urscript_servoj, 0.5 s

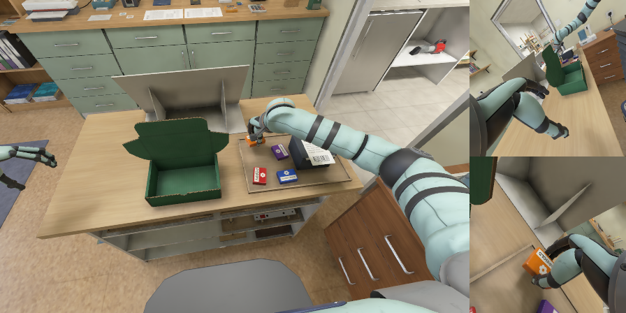R joints 50 43 -52 91 59 -73 62, 558 -150 931, 0 0 -100, 97 25 0, 40, tips 13 11 105, 17 64 105, 3 64 105. L joints 15 69 1 80 151 -102 -26, 409 425 1044, -8 -35 -93, -53 81 -26, 70, tips 13 2 104, 18 -81 105, 4 -81 105. Torso joints 329. Base. Head -8 50. Camera 94 -9 1451, 60 -9 -80, -14 -99 1
servoj([0.8799, 0.7420, -0.9051, 1.5946, 1.0345, -1.2700, 1.0848]) # right
rq_move(129) # right
set_thumb([0.013, 0.011, 0.105]) # right
set_index([0.017, 0.064, 0.105]) # right
set_middle([0.003, 0.064, 0.105]) # right
servoj([0.2542, 1.2068, 0.0176, 1.4039, 2.6431, -1.7814, -0.4487]) # left
rq_move(33) # left
set_thumb([0.013, 0.002, 0.104]) # left
set_index([0.018, -0.081, 0.105]) # left
set_middle([0.004, -0.081, 0.105]) # left
set_torso([0.329])
set_base([0.000, 0.000, 0.0000])
set_head([-0.1384, 0.8709])

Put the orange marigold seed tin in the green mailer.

servoj([0.9017, 0.7518, -0.9472, 2.0166, 1.1118, -1.8008, 1.7326]) # right
rq_move(176) # right
set_thumb([0.014, 0.031, 0.101]) # right
set_index([0.017, 0.051, 0.103]) # right
set_middle([0.004, 0.057, 0.104]) # right
servoj([0.2548, 1.2064, 0.0171, 1.4027, 2.6430, -1.7818, -0.4490]) # left
set_index([0.018, -0.080, 0.105]) # left
set_middle([0.004, -0.080, 0.105]) # left
set_head([-0.1369, 0.8702])
